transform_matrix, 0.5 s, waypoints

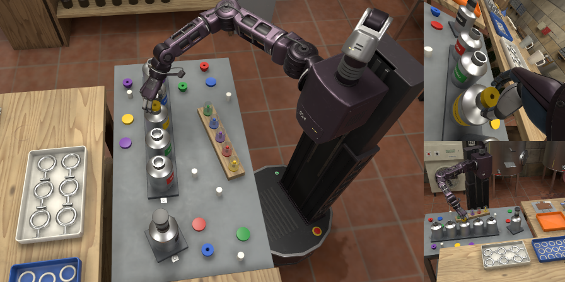R 491 -401 186, 0 0 -100, 88 48 0, 50, tips 13 8 104, 20 71 106, 6 71 105, -8 33 53, -19 34 47. Base. Camera 715 400 1250, -27 -45 -85, -88 47 4
matrix: -0.484 0.875 0.000 0.491 0.875 0.484 -0.002 -0.401 -0.002 -0.001 -1.000 0.186; gripper: 0.050; thumb: 0.013 0.008 0.104; index: 0.020 0.071 0.106; middle: 0.006 0.071 0.105; ring: -0.008 0.033 0.053; little: -0.019 0.034 0.047
base: 0.000 0.000 0.000

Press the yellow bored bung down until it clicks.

matrix: -0.492 0.871 -0.001 0.520 0.871 0.492 0.000 -0.387 0.000 -0.001 -1.000 0.195; gripper: 0.051; ring: -0.008 0.034 0.056; little: -0.018 0.033 0.050
